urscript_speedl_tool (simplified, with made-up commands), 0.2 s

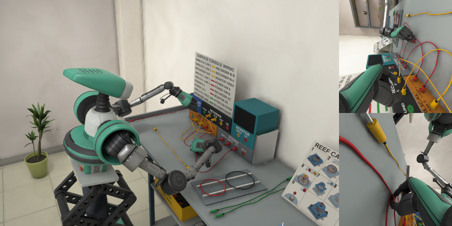R 167 934 1441, 18 68 71, -95 -6 30, 0, tips 15 37 124, 17 60 126, 6 44 66, -10 40 58, -21 40 53. L 158 772 1663, 68 68 27, -36 -1 93, 12, tips 15 -28 124, 15 -66 126, 6 -43 74, -10 -40 66, -21 -39 59. Base. Camera 948, 0 43 90, 100 0 0

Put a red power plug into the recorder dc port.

right: speedl(in_tool([-0.048, 0.005, -0.064, 0.02, -0.01, 0.01]), a=5)
right: rq_move(255)
right: set_thumb([0.003, 0.006, -0.002])
right: set_index([0.002, -0.006, -0.003])
right: set_middle([0.000, 0.000, -0.005])
right: set_ring([0.000, 0.004, -0.006])
right: set_little([-0.002, 0.004, -0.007])
left: speedl(in_tool([0.000, 0.000, 0.000, 0.00, 0.00, 0.00]), a=5)
left: rq_move(222)
left: set_thumb([0.000, 0.000, 0.000])
left: set_index([0.000, 0.000, 0.000])
left: set_middle([0.000, 0.000, 0.000])
left: set_ring([0.000, 0.000, 0.000])
left: set_little([0.000, 0.000, 0.000])
set_base([0.000, 0.000, 0.00])
